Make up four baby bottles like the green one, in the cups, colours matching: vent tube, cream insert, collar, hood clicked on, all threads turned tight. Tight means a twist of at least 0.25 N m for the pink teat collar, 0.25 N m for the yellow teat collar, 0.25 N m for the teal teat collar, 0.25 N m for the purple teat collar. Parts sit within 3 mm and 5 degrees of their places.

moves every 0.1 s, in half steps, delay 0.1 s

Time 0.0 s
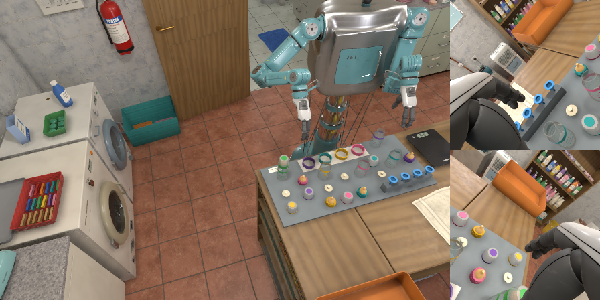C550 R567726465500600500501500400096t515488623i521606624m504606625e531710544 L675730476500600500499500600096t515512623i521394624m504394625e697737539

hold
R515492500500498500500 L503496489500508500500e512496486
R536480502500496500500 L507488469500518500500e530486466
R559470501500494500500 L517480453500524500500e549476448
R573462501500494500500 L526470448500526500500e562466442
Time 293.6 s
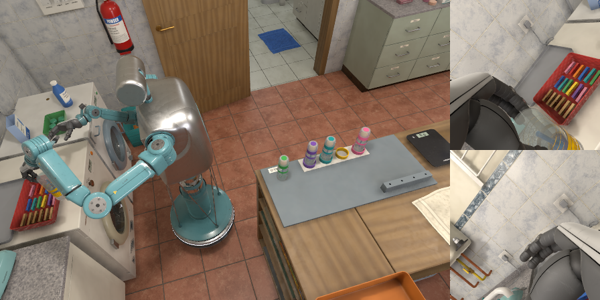C550 R280728481499500400400499501062t515508624i521585626m504585625e353776559 L301711412500600499600500498044t516484624i521425625m505426625e368709375

hold
hold
hold
hold
L500500500 B497499503
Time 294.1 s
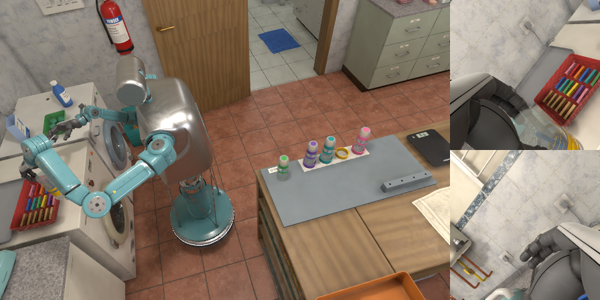C550 R280728481498500400400500502062t515508624i521585626m504585625e353776559 L300711412500600499600500498044t516484625i521425625m505426625e368709375

B490498511
B480496521
B470494532
B460492543
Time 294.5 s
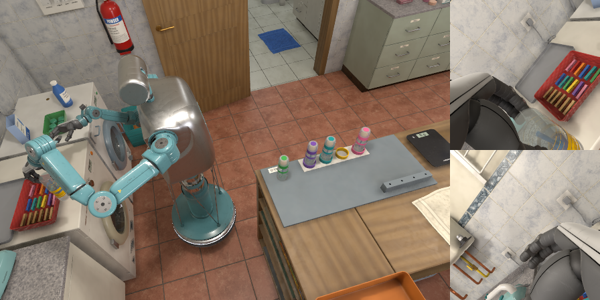C550 R286728478503500400400500497062t515508624i521585626m504585625e356776559 L309712410500600500600500503044t516484625i521425625m505426625e382709376

B452490552
B446488559
B442487564
Lt500477495 B439486567
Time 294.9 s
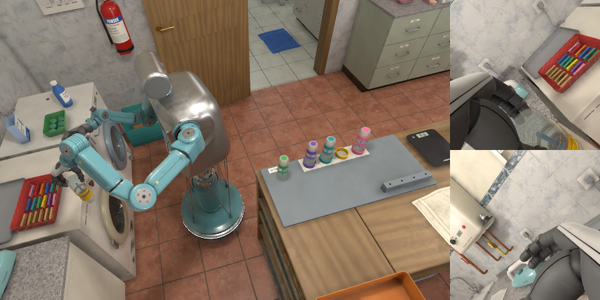C550 R314728466522500403403500478062t515508624i521585626m504585625e366776559 L350711404500600499598500522044t516484625i521425625m505426625e425709384

B437485569
B437485569
B439486567
B443486563
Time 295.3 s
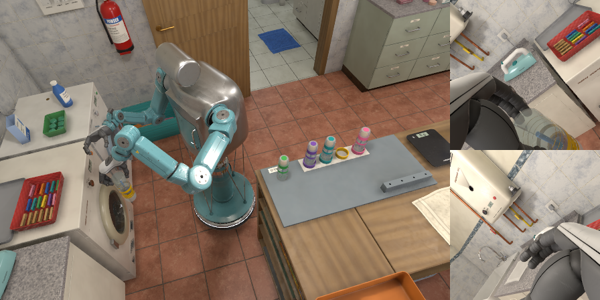C550 R343728460540500409409499460062t515508624i521585626m504585625e378776562 L391711406500600499592501540044t514484624i521425625m505426625e472709403

B448488558
B454490551
B462492542
B471494532
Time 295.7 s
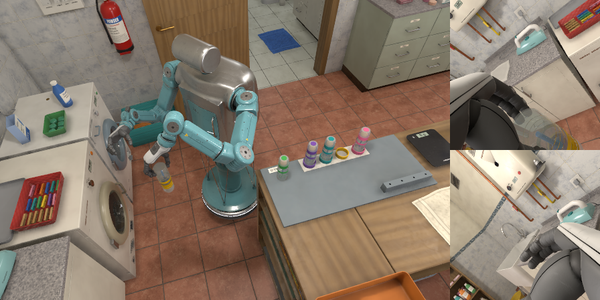C550 R370728460555500417417499445062t515508624i521585626m504585625e386776565 L426711414500600499583501555044t514484624i521425625m505426625e505709424

B481496521
B491499510
B497503505
B497509511
